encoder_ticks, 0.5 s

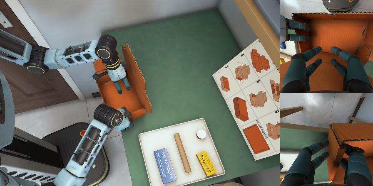R joints 8 21 -35 106 16 -83 -51, 436 -115 27, 28 10 -96, -1 100 10, 8, tips 18 -1 129, 19 23 129, -19 22 130, -19 -1 130. L joints 23 -5 -25 90 18 -103 -58, 475 12 109, 5 -25 -97, 0 97 -25, 23, tips 19 20 131, 19 -20 131, -19 -19 131, -19 19 131. Torso joints 763. Base. Camera 411 -405 901, 14 41 -90, 92 -40 -4
2139,2284,1645,3250,2232,1102,1463,8,18,-1,129,19,23,129,-19,22,130,-19,-1,130,2313,1991,1760,3067,2250,881,1384,23,19,20,131,19,-20,131,-19,-19,131,-19,19,131,763,0,0,2048

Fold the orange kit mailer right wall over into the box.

2138,2284,1645,3249,2232,1103,1463,0,18,4,128,19,20,129,-19,14,128,-19,8,126,2387,1921,1708,2868,2334,1041,1455,24,19,20,131,19,-20,132,-19,-20,132,-19,20,131,764,0,0,2048
